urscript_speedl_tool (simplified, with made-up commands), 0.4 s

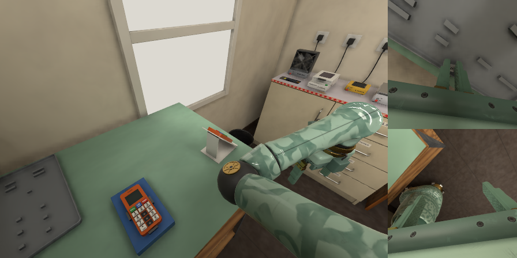R 354 415 280, 0 100 0, 97 0 23, 110. L -633 437 264, 0 100 0, -36 0 -93, 10. Base. Camera 462, 0 63 77, 100 0 0

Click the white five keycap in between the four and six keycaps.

right: speedl(in_tool([0.000, 0.000, 0.000, 0.00, 0.00, 0.00]), a=5)
right: rq_move(0)
left: speedl(in_tool([0.069, -0.012, -0.090, 0.00, -0.01, 0.93]), a=5)
left: rq_move(255)
set_base([0.000, 0.000, 0.000])
